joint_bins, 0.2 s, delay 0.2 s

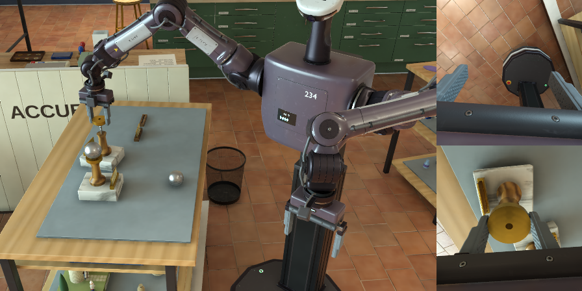R joints -33 143 -57 83 16 49 -74, 317 -689 190, 0 0 -100, -37 93 0, 53. L joints 139 39 -132 105 -74 33 146, 479 229 270, 0 0 -100, 0 -100 0, 110. Torso joints 795. Base. Camera 1243 510 1031, -68 -49 -54, -59 80 2

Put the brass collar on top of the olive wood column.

124 125 131 127 127 124 127 99 128 128 128 128 128 128 128 255 128 128 128 128
